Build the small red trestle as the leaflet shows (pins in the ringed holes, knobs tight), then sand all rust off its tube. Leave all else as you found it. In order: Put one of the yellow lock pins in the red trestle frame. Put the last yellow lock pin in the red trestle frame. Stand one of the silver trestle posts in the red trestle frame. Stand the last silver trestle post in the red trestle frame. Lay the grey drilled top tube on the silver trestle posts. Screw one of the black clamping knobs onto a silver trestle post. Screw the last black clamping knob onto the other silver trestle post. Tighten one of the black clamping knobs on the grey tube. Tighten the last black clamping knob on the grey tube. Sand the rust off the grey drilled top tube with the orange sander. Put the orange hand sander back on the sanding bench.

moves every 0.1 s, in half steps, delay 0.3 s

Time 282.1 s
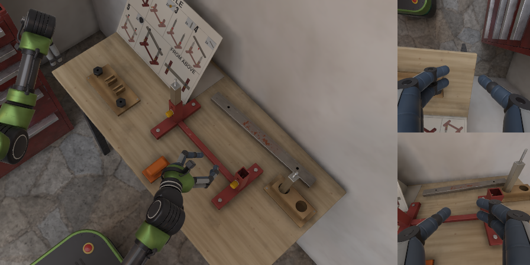C565 R519772345568547557564500423041t500470645i512529647m488529647e439759233 L385783448500600500435500576047t500532645i512468646m488468646e377752354

R614506402
R627512433500500500500
R634518471
R631524512
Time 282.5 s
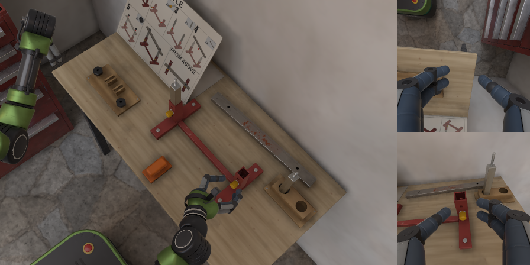C565 R536773328567547557565500424041t500470645i512529647m488529647e439759235 L385783448500600500435500576047t500532645i512468646m488468646e377752354

R617526540500500500500
R593522548
R567516542
R539508527
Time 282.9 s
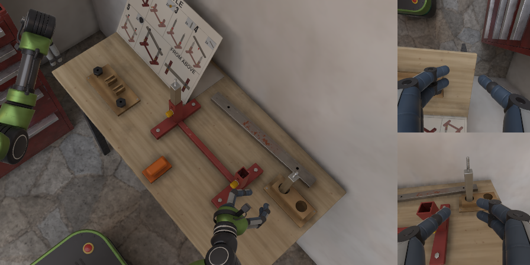C565 R555776324567547557565500424041t500470645i512529647m488529647e454758242 L385783448500600500435500576047t500532645i512468646m488468646e377752354

R519502512500500500500
hold
hold
hold
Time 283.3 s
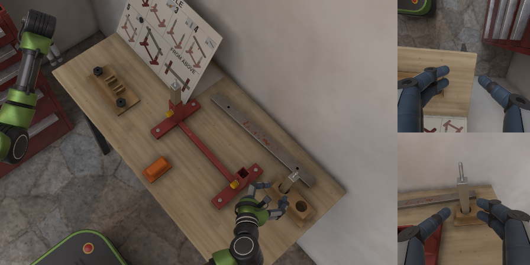C565 R566778330567547557565500424041t500470645i512529647m488529647e463756246 L385783448500600500435500576047t500532645i512468646m488468646e377752354

hold
hold
R508508506
R518520515
R533534529
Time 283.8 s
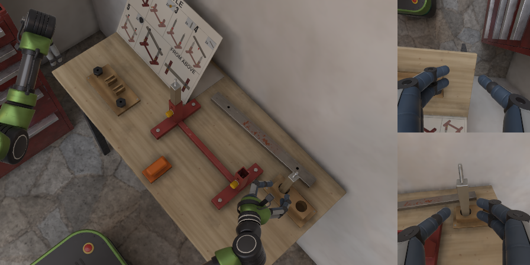C565 R567778330567547557565500424041t500470645i512529647m488529647e463755247 L385783448500600500435500576047t500532645i512468646m488468646e377752354

R545546538
R548548541
R545546539
R539540533
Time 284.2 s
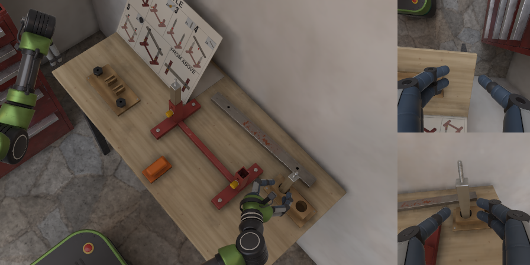C565 R571783334567547558565500424041t500470645i512529647m488529647e468754249 L385783448500600500435500576047t500532645i512468646m488468646e377752354

R530530526
R519520517
hold
hold
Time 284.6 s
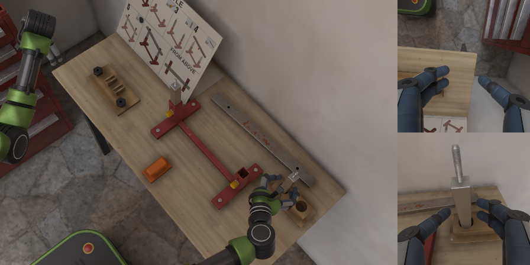C565 R578790340567547558565500424041t500470645i512529647m488529647e476750254 L385783448500600500435500576047t500532645i512468646m488468646e377752354

hold
hold
Rt500503501i500496500m500496500
Rt500504501i500495500m500495500
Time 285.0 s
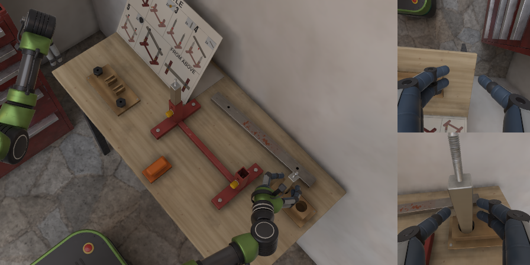C565 R579791341567547558565500424041t500470645i512529647m488529647e478749255 L385783448500600500435500576047t500532645i512468646m488468646e377752354

Rt500504500i500495500m500495500
Rt500506500i500495500m500495500
Rt500506500i500495500m500495500
Rt500505500i500495500m500495500
Rt500505500i500495500m500495500
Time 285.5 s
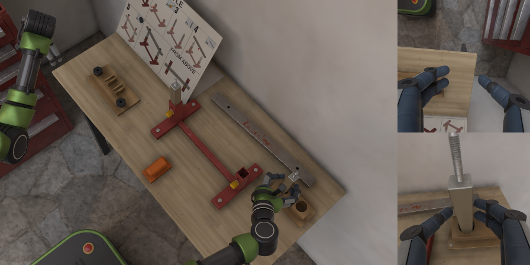C565 R579791341567547557565500424031t500475646i512524647m488523647e478749255 L385783448500600500435500576047t500532645i512468646m488468646e377752354

Rt500506500i500495500m500495500
Rt500501500i500499500m500499500
Rt500509496i500493497m500493497
Rt500517492i500486494m500486494
Rt500523488i500482492m500481492
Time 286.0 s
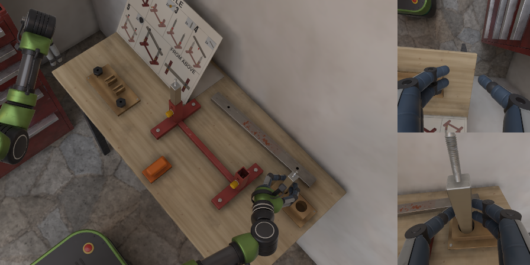C565 R579791341567547557565500424022t500480646i512519647m488519647e478749255 L385783448500600500435500576047t500532645i512468646m488468646e377752354

R499494498t500522490i500482493
R499480498
R499460498
R499428498
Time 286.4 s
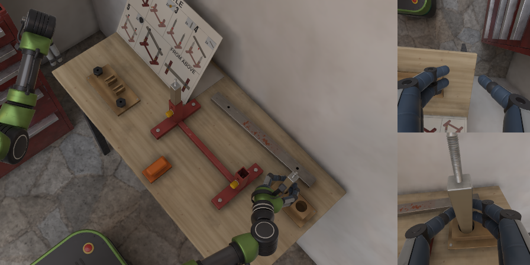C565 R579791341567547557565500424019t500482644i512518646m488519646e478749255 L385783448500600500435500576047t500532645i512468646m488468646e377752354

R499400496
R497378497
R491368499500502500500
R473368501
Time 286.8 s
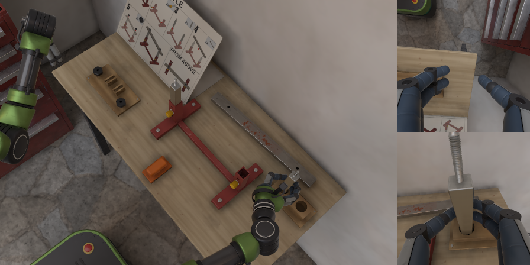C565 R579785341567547557565500424019t500482644i512518646m488518646e477749255 L385783448500600500435500576047t500532645i512468646m488468646e377752354

R448378503500504500500
R417402505
R391426508500504500500
R373450512
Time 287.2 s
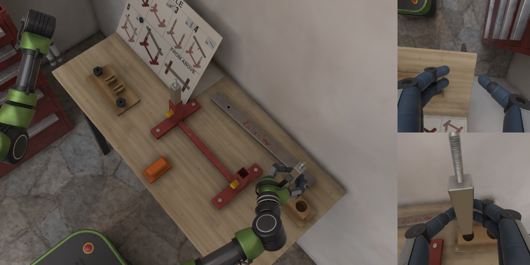C565 R577766341567547557565500424019t500482644i512518646m488518646e475750255 L385783448500600500435500576047t500532645i512468646m488468646e377752354

R367464512500504500500
R370480511
R381496509
R415514506500500500500
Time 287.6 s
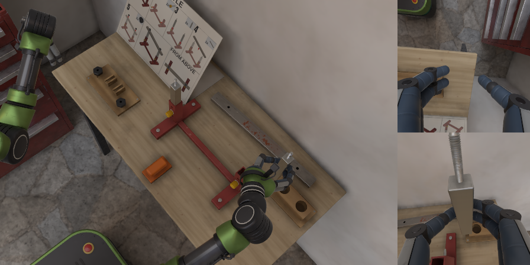C565 R561754343568548555563500422019t500482644i512518646m488518646e464754252 L385783448500600500435500576047t500532645i512468646m488468646e377752354

R450528502
R478526499
hold
hold
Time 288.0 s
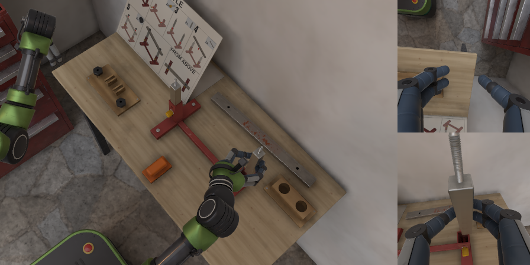C565 R544754345569548554562500422019t500482644i512518646m488518646e454757248 L385783448500600500435500576047t500532645i512468646m488468646e377752354

hold
hold
hold
R499500498
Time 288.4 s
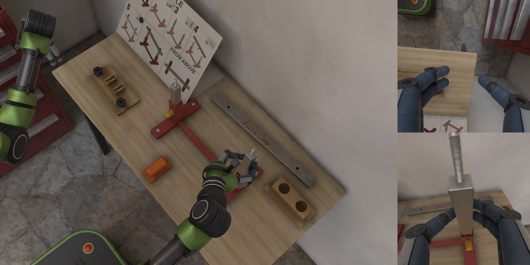C565 R543757345569548555562499422019t500482644i512518646m488518646e453757247 L385783448500600500435500576047t500532645i512468646m488468646e377752354

R499504498
R499508498499500498500t500520492
R499510498
R499512498
R499512498
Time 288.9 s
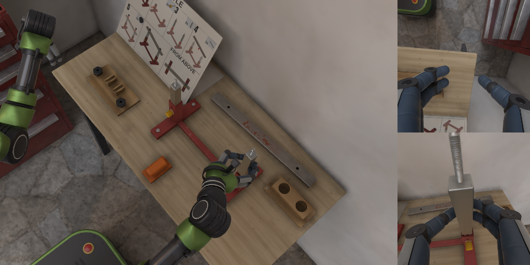C565 R543758345569548555562499422019t500482644i512518646m488518646e453757247 L385783448500600500435500576047t500532645i512468646m488468646e377752354

R499514496
R499514496
R499514496
R499512498
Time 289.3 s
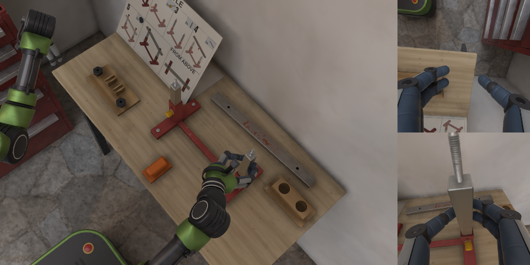C565 R543760345569548554562499422019t500482645i512518646m488518646e453757246 L385783448500600500435500576047t500532645i512468646m488468646e377752354

R499514498
R499514498
R499514496
R499514496
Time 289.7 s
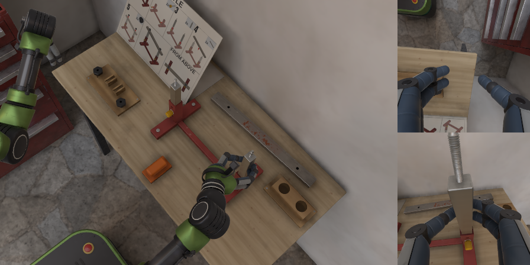C565 R543762345569547554562499422019t500482645i512518646m488518646e452758246 L385783448500600500435500576047t500532645i512468646m488468646e377752354

R499512496
R499514498
R499512498
R499514498
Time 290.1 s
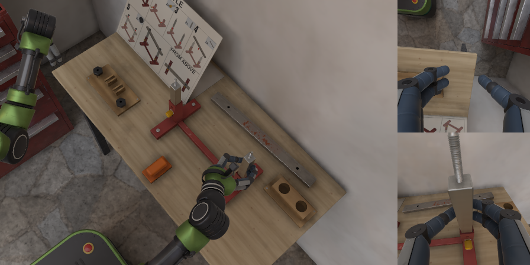C565 R543765345569548554562499422019t500482645i512518646m488518646e452758245 L385783448500600500435500576047t500532645i512468646m488468646e377752354

R499514496
R499514496
R499512496
R499512498
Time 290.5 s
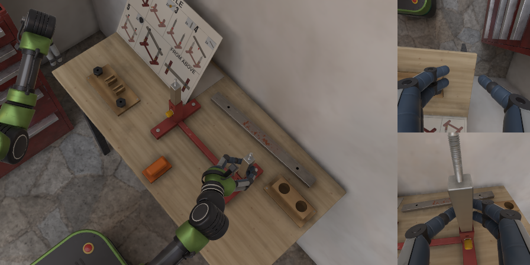C565 R543767345569548554562499422019t500482645i512518646m488518646e451758245 L385783448500600500435500576047t500532645i512468646m488468646e377752354

R499512498
R499514498
R499514498
R499514498
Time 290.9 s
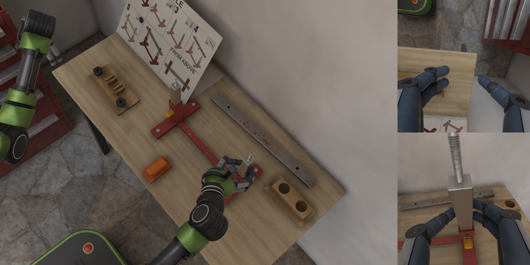C565 R543770345569548554562499422019t500482645i512518646m488518646e451758245 L385783448500600500435500576047t500532645i512468646m488468646e377752354

R499510498
hold
R499502496i500481493m500481492
hold
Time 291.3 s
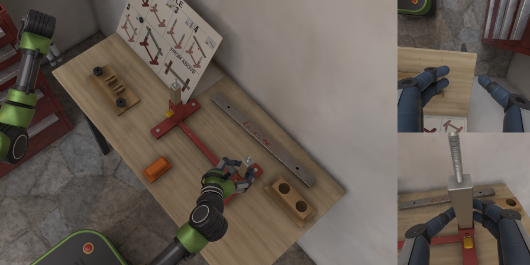C565 R543772345569548554562499422019t500482645i512518646m488518646e451758245 L385783448500600500435500576047t500532645i512468646m488468646e377752354

hold
R499502498t500510497i500490497m500490497
Rt500501500i500500501m500500501
Rt500499500i500502500m500502500
Rt500498500i500503500m500503500
Rt500497499i500503499m500503499
Rt500492500i500508500m500508500
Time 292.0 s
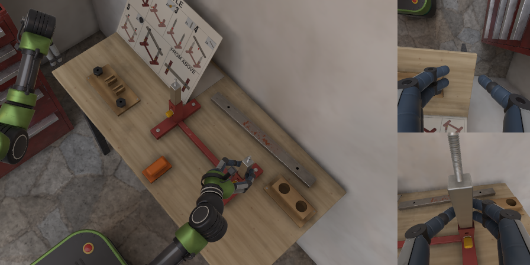C565 R543772345569547554562499422022t500481645i512520647m488520647e451758245 L385783448500600500435500576047t500532645i512468646m488468646e377752354

Rt500483500i500515500m500515500
Rt500485501i500514500
Rm500509500
hold
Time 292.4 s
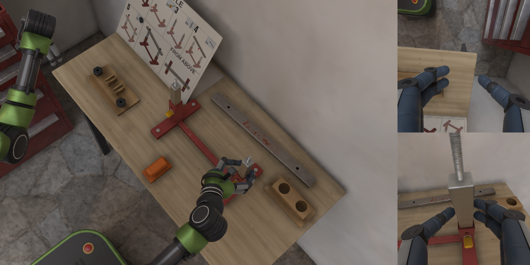C565 R543773345569548554562499422038t500472645i512528647m488528647e451758245 L385783448500600500435500576047t500532645i512468646m488468646e377752354

hold
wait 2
R499498496
R490498489
R473496477
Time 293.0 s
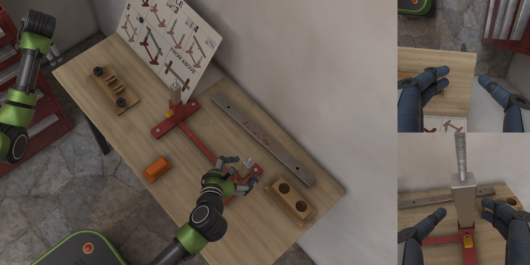C565 R543773345569548554562499422057t500462646i512537647m488536647e451758245 L385783448500600500435500576047t500532645i512468646m488468646e377752354

R459496466497496491500
R448496459488486470500
R446500459480476448500
R447502463473466429500
R449506469470460419500
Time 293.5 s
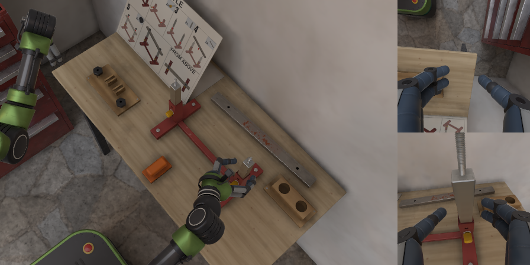C565 R539772342570547555563497422057t500462646i512537647m488536647e446759240 L385783448500600500435500576047t500532645i512468646m488468646e377752354

R450506473467456416500
R450510477466452414500
R449510482466450414500
R451514485467448416500
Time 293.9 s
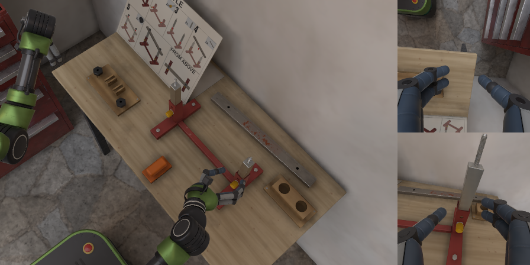C565 R531772337573529562568463437057t500462646i512537647m488536647e438759233 L385783448500600500435500576047t500532645i512468646m488468646e377752354

R452514489467446416500
R453516493468446418500
R454516495466444419500
R453518499466442421500
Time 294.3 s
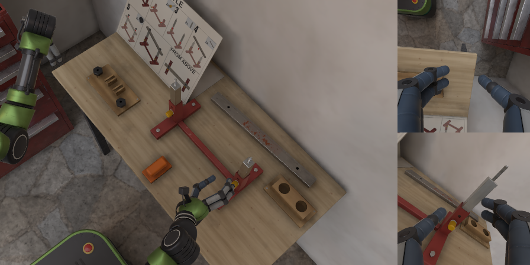C565 R523773335564510576555425464057t500462646i512537647m488536647e432758229 L385783448500600500435500576047t500532645i512468646m488468646e377752354

R454518503464440421500
R458518506465438423500
R459518510463438424500
R462518513464438426500
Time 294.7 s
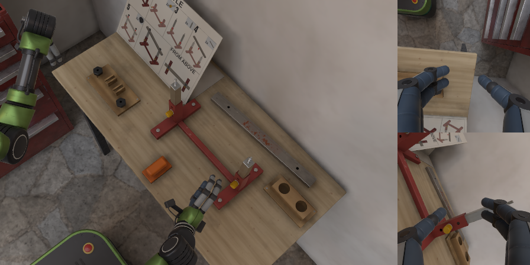C565 R516776335541503591524403492057t500462646i512537647m488536647e431758228 L385783448500600500435500576047t500532645i512468646m488468646e377752354

R462518517464436426500
R466516524462434426500
R470516529461434429500
R476516536459434430500
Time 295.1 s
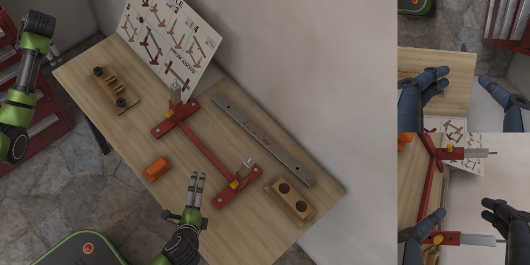C565 R509779337511511599483402513057t500462646i512537647m488536647e433758230 L385783448500600500435500576047t500532645i512468646m488468646e377752354

R482516540459432431500
R486514545458432432500
R491512548458432434500
R494510551456432435500
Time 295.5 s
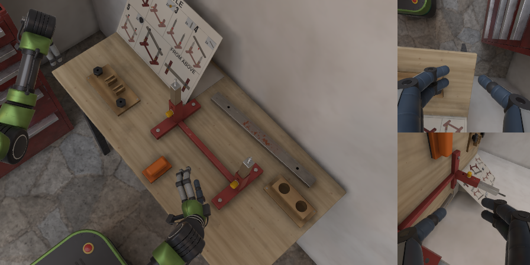C565 R504782342485532593443420518057t500462646i512537647m488536647e440759235 L385783448500600500435500576047t500532645i512468646m488468646e377752354

R499510551455430437500
R501508552453430438500
R501508552453430438500
R502508554451430438500
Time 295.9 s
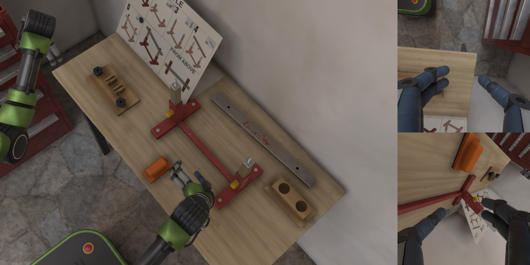C565 R502785349470560574414449507057t500462646i512537647m488537647e449758246 L385783448500600500435500576047t500532645i512468646m488468646e377752354

R500508555449432439500
R500508555448432442500
R500508555448432442500
R499510553447432444500
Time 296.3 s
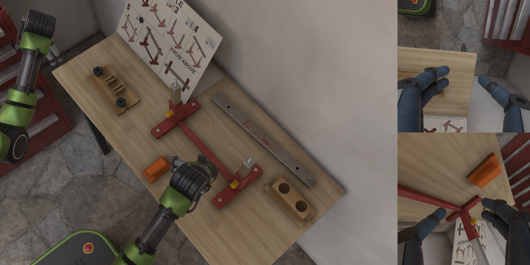C565 R502788357472585544404478481057t500462646i512537647m488537647e456754260 L385783448500600500435500576047t500532645i512468646m488468646e377752354

R499510551448434446500
R499508545452442453500
R498506537462454462500
R498504524474468473500
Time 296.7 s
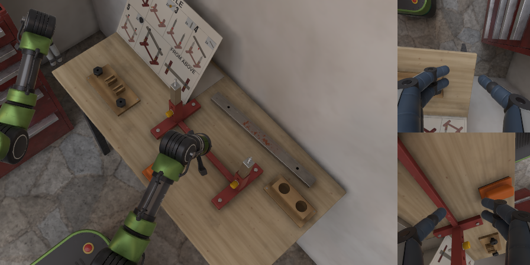C565 R503790365490599510413496451057t500462646i512537647m488537647e458748275 L385783448500600500435500576047t500532645i512468646m488468646e377752354

hold
hold
hold
hold
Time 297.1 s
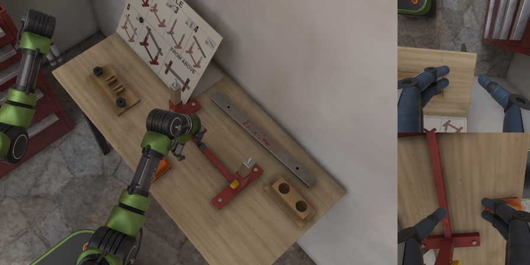C565 R503791370510599489427500432057t500462646i512537647m488537647e457744283 L385783448500600500435500576047t500532645i512468646m488468646e377752354

hold
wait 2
R501500497
hold
hold
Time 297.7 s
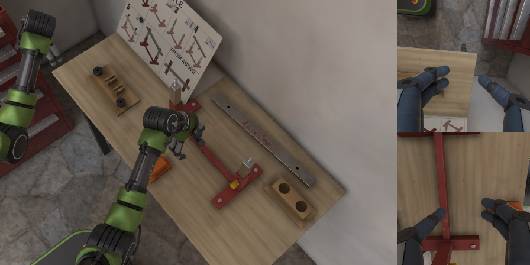C565 R503792371512599488429500430057t500462646i512537647m488537647e456744283 L385783448500600500435500576047t500532645i512468646m488468646e377752354

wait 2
B507497500
B518492500
B530487500
B540482500
R508504499 B547479500
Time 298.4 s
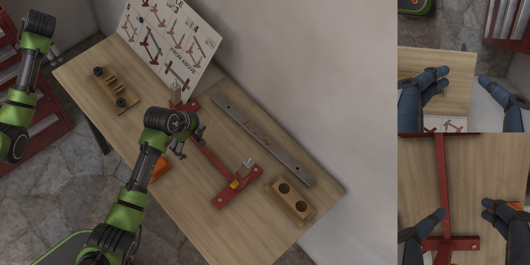C565 R505791372513598488429501430057t500462646i512537647m488537647e460744284 L387783449501600501435500576047t500532645i512468646m488468646e380752355

B551477501
B550478501
B545480500
B537484500
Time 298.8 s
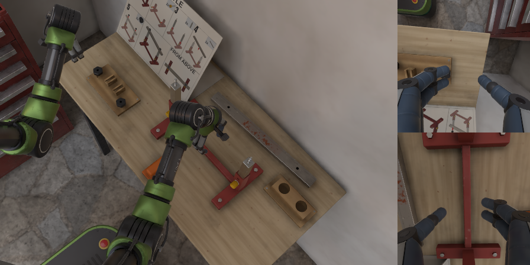C565 R527792378512599488429500430057t500462646i512537647m488537647e479744290 L408783455500600500435500576047t500532645i512468646m488468646e399752360

B527488500
B514493500
hold
hold
